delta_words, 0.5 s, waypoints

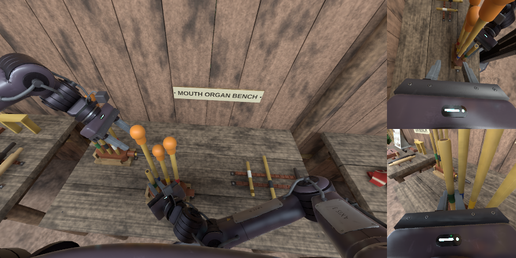R -145 563 215, -64 37 68, 73 0 69, 15. L -218 411 307, 59 80 -8, -12 -1 -99, 52. Base. Camera 732, 0 76 65, 100 0 0

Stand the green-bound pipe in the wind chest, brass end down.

R down 29 tipaway 0 close 15 L right 0 tipaway 0 B500500500
